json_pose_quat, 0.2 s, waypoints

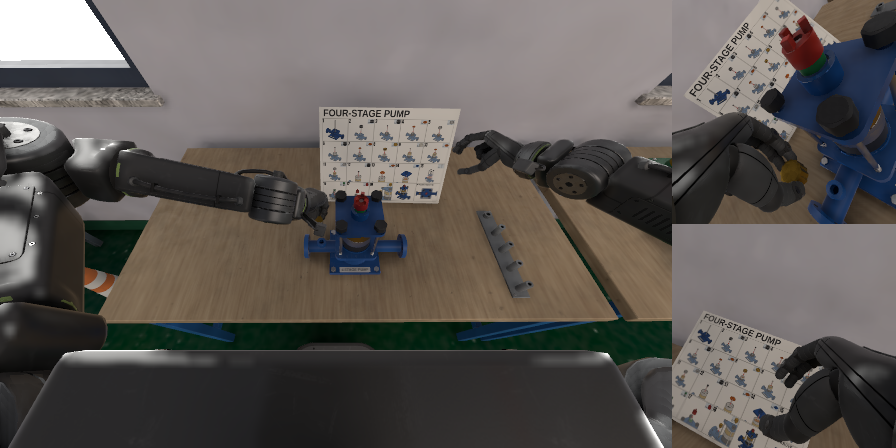R 517 -283 1092, 30 50 -81, 94 0 34, 38, tips 13 14 104, 20 65 105, 5 64 105, -8 34 55, -17 33 50. L 426 44 988, 0 1 -100, -90 43 1, 19, tips 13 -22 104, 20 -54 106, 6 -53 105, -8 -36 47, -18 -35 43. Base. Head 0 57. Camera 123 -2 1440, 54 0 -84, 0 -100 0
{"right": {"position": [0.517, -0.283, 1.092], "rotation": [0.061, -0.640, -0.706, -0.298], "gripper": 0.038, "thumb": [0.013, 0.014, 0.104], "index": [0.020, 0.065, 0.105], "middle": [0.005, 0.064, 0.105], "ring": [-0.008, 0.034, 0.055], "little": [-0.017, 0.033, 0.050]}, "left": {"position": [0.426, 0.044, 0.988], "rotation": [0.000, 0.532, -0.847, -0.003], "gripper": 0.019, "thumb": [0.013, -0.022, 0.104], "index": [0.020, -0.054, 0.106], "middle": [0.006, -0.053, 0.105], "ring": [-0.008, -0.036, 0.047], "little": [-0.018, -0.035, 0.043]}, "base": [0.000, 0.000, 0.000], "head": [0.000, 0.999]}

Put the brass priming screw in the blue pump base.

{"right": {"rotation": [0.059, -0.640, -0.706, -0.297], "thumb": [0.013, 0.013, 0.104], "ring": [-0.008, 0.035, 0.055]}, "left": {"position": [0.425, 0.045, 0.922], "rotation": [0.000, 0.532, -0.847, -0.002], "gripper": 0.004, "thumb": [0.015, -0.041, 0.098], "index": [0.018, -0.042, 0.102], "middle": [0.005, -0.046, 0.102], "little": [-0.018, -0.034, 0.043]}, "base": [0.000, 0.001, 0.000]}
